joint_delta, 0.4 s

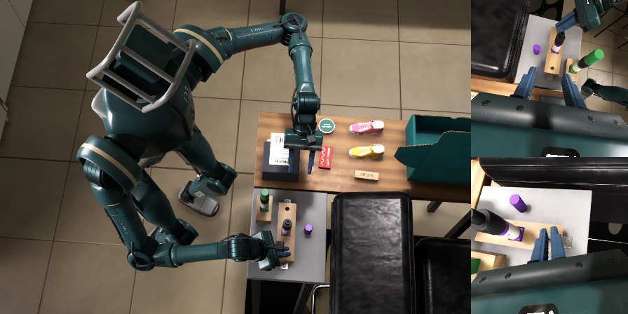R joints 27 20 -30 97 -139 68 -14, 546 -80 856, 47 48 -74, 73 -69 1, 7. L joints 65 56 -63 116 -94 61 -9, 466 126 1001, 29 -57 -77, -89 -45 0, 46. Torso joints 402. Base. Camera 727 -550 2691, -24 33 -91, 84 54 -3

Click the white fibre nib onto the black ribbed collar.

R513495505573488573552494 L499500500500500499500500 B500500500
